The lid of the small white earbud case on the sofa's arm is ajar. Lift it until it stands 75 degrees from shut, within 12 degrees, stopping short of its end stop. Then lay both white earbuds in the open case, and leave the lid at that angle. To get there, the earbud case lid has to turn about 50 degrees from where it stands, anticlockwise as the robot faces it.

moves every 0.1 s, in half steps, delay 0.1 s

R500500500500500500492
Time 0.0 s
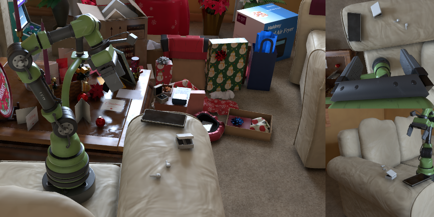C534 R473664527546588488501486401094

R511508496504500498500
R527518489508498496485
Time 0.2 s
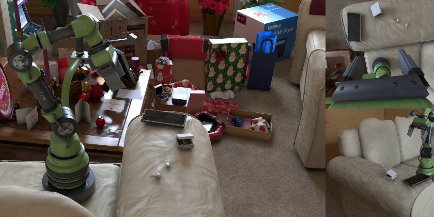C534 R473664527546588489501486401086

R551534479516496493500
R573548472523494488483
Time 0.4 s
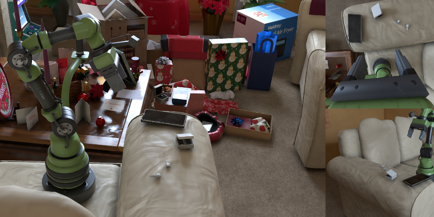C534 R475666526547588491502489401071

R590560463528496484500
R601566456532496480483
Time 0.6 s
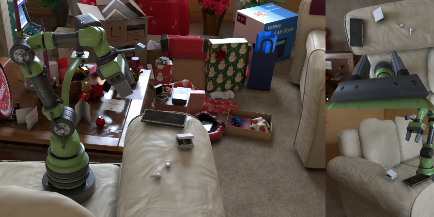C534 R481670523550587499504496400054

R607570451535496480500
R613574448535496480482
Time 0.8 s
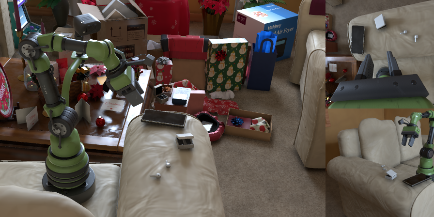C534 R490676520554584508505506400037

R614576446535496480500
R614576446535496480489
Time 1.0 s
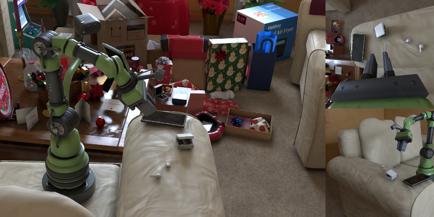C534 R500682516559579517507516402018

R610576451535496480500
R604572459531496481500
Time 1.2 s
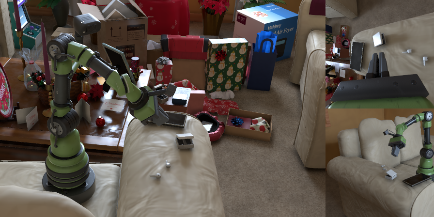C534 R509689511562574526509526404004

R584566473523496485500
R560554490513496490500
